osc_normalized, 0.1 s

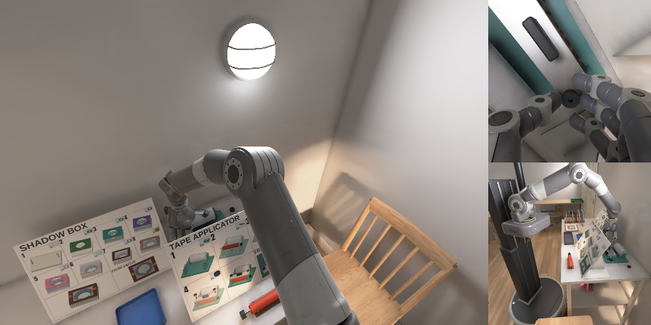R 585 376 97, -1 0 -100, -99 15 1, 23, tips 0 -22 176, 30 11 175, 0 24 179, -30 10 175. Base. Camera 26 156 938, 77 -1 -64, -1 -100 0

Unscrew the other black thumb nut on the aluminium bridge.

[-0.003, 0.001, 0.006, 0.001, 0.001, -0.319, 0.63, 0.000, -0.008, -0.005, 0.000, 0.011, 0.000, 0.000, 0.011, -0.006, 0.000, 0.011, 0.000, 0.000, 0.000, 0.000]
